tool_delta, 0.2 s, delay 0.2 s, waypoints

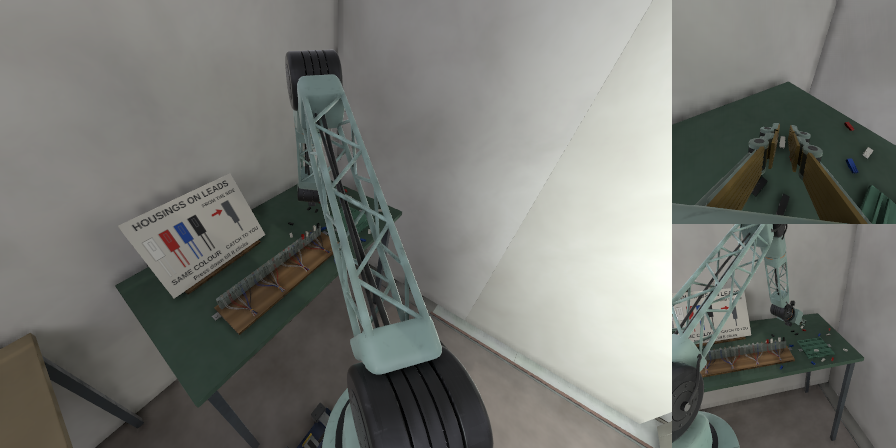R -112 767 1153, -3 57 82, 100 0 3, 19. Camera 820, 0 65 76, 100 0 0

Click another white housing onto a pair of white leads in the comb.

R488500509
